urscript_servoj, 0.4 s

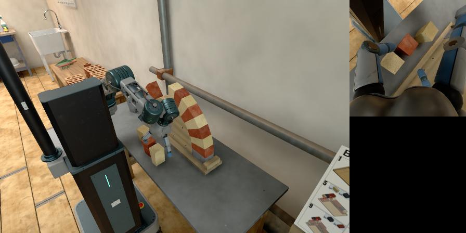R joints 87 85 53 70 -70 88 -16, -230 -284 154, 54 4 -84, 6 -100 -1, 88, tips 0 -53 157, 124 0 138, 0 54 157, -124 0 138. Torso joints 594. Base. Camera -980 95 821, 69 -47 -56, -60 -80 -7
servoj([1.5240, 1.4878, 0.9310, 1.2172, -1.2289, 1.5401, -0.2773])
rq_move(115)
set_thumb([0.000, -0.053, 0.157])
set_index([0.124, 0.000, 0.138])
set_middle([0.000, 0.054, 0.157])
set_ring([-0.124, 0.000, 0.138])
set_torso([0.594])
set_base([0.000, 0.000, 0.0000])

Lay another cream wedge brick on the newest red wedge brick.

servoj([1.6372, 1.4181, 1.0242, 1.1498, -1.2089, 1.5462, -0.3308])
set_thumb([0.000, -0.054, 0.157])
set_ring([-0.123, 0.000, 0.139])
set_base([0.000, 0.000, 0.0006])
